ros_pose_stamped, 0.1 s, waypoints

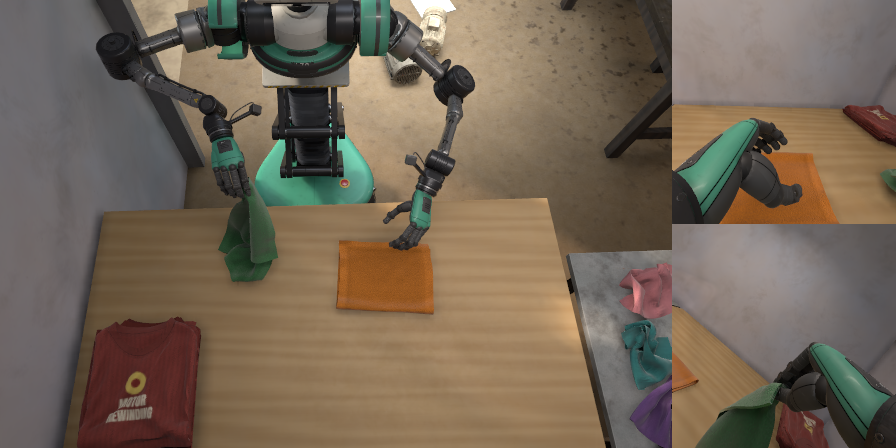R 552 -139 1104, 62 20 -76, 72 24 65, 0, tips 14 37 125, 22 51 126, 3 50 126, -13 47 122, -28 49 110. L 620 236 985, 25 -68 -68, -97 -17 -19, 62, tips 15 -8 124, 21 -85 125, 4 -85 125, -13 -86 121, -28 -88 109. Base. Camera 1113 79 2176, -40 1 -92, 2 100 0
right_pose: {position: {x: 0.5523, y: -0.1386, z: 1.1043}, orientation: {x: 0.551, y: 0.759, z: 0.278, w: 0.206}}
right_gripper: {position: 0.0000}
right_thumb: {thumb_x: 0.0143, thumb_y: 0.0370, thumb_z: 0.1254}
right_index: {index_x: 0.0217, index_y: 0.0513, index_z: 0.1260}
right_middle: {middle_x: 0.0033, middle_y: 0.0499, middle_z: 0.1261}
right_ring: {ring_x: -0.0127, ring_y: 0.0473, ring_z: 0.1218}
right_little: {little_x: -0.0278, little_y: 0.0492, little_z: 0.1096}
left_pose: {position: {x: 0.6200, y: 0.2360, z: 0.9855}, orientation: {x: 0.679, y: -0.617, z: 0.353, w: 0.183}}
left_gripper: {position: 0.0618}
left_thumb: {thumb_x: 0.0149, thumb_y: -0.0085, thumb_z: 0.1240}
left_index: {index_x: 0.0214, index_y: -0.0852, index_z: 0.1251}
left_middle: {middle_x: 0.0040, middle_y: -0.0854, middle_z: 0.1253}
left_ring: {ring_x: -0.0128, ring_y: -0.0859, ring_z: 0.1214}
left_little: {little_x: -0.0278, little_y: -0.0878, little_z: 0.1094}
base: {forward: 0.0000, left: 0.0000, turn_left: 0.000}

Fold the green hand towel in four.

right_pose: {position: {x: 0.5497, y: -0.1230, z: 1.1259}, orientation: {x: 0.541, y: 0.766, z: 0.282, w: 0.204}}
right_thumb: {thumb_x: 0.0165, thumb_y: 0.0560, thumb_z: 0.1184}
right_index: {index_x: 0.0196, index_y: 0.0403, index_z: 0.1212}
right_middle: {middle_x: 0.0043, middle_y: 0.0448, middle_z: 0.1238}
right_ring: {ring_x: -0.0127, ring_y: 0.0480, ring_z: 0.1217}
right_little: {little_x: -0.0276, little_y: 0.0496, little_z: 0.1096}
left_pose: {position: {x: 0.6199, y: 0.2361, z: 0.9858}, orientation: {x: 0.679, y: -0.617, z: 0.353, w: 0.183}}
left_thumb: {thumb_x: 0.0149, thumb_y: -0.0082, thumb_z: 0.1240}
left_index: {index_x: 0.0214, index_y: -0.0850, index_z: 0.1251}
left_middle: {middle_x: 0.0041, middle_y: -0.0856, middle_z: 0.1253}
left_ring: {ring_x: -0.0128, ring_y: -0.0856, ring_z: 0.1214}
left_little: {little_x: -0.0274, little_y: -0.0875, little_z: 0.1095}
base: {forward: 0.0003, left: -0.0006, turn_left: 0.000}
